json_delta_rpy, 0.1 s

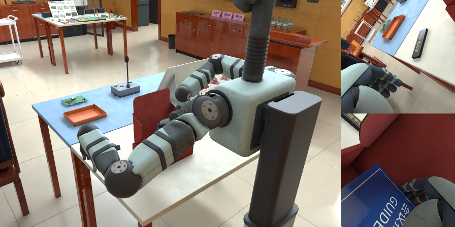R 460 26 899, 1 1 -100, 100 5 1, 81, tips 13 -20 99, 18 94 102, 3 95 102, -10 94 101. L 416 416 950, 9 -3 -100, -96 26 -10, 60, tips 12 -3 105, 17 -75 106, 3 -75 105, -11 -76 102. Base. Camera -467 790 1629, 68 -58 -45, -64 -77 2

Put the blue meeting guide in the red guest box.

{"right": {"position": {"x": 0.4, "y": 0.1, "z": -0.4}, "thumb": {"thumb_x": -0.2, "thumb_y": -0.3, "thumb_z": -0.9}, "index": {"index_x": 0.2, "index_y": 1.4, "index_z": -0.6}}, "left": {"position": {"x": 0.2, "y": 0.5, "z": -0.2}, "grip": 0.75}}
